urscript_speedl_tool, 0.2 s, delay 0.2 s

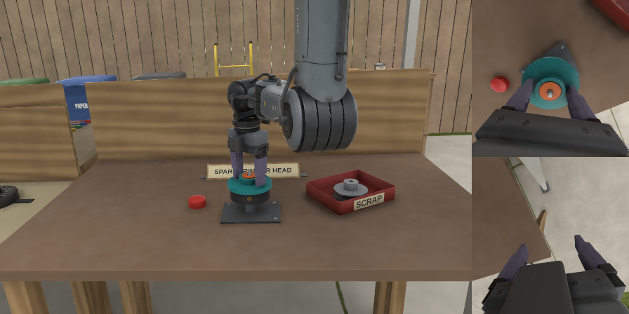R 651 338 724, 0 100 0, 97 0 -24, 94. L 15 363 877, 0 100 0, 70 0 -72, 67. Base. Camera 467, -2 33 94, 100 5 0

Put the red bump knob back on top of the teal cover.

speedl(in_tool([0.000, 0.000, 0.000, 0.00, 0.00, 0.00]), a=5) # right
rq_move(0) # right
speedl(in_tool([0.000, 0.000, -0.037, 0.00, 0.00, -0.22]), a=5) # left
rq_move(71) # left
set_base([0.000, 0.000, 0.00])
